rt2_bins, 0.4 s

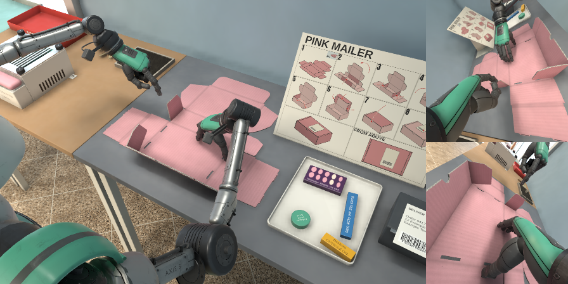R 619 -81 15, 2 2 -100, 27 96 3, 96, tips 16 -11 123, 21 106 124, 4 106 125, -13 107 122, -28 104 102. L 642 188 114, 0 3 -100, -41 91 3, 0, tips 32 -78 94, 29 -110 121, 5 -40 64, -10 -37 58, -22 -38 54. Base. Camera 30 -494 783, 57 40 -72, 53 -85 -5

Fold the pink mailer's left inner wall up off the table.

0 128 128 128 128 128 128 0 128 128 128 128 128 128 128 128 128 128 128 128 128 128 128 115 204 110 167 144 110 255 128 128 128 128 128 128 128 128 128 128 128 128 128 128 128 128 128 128
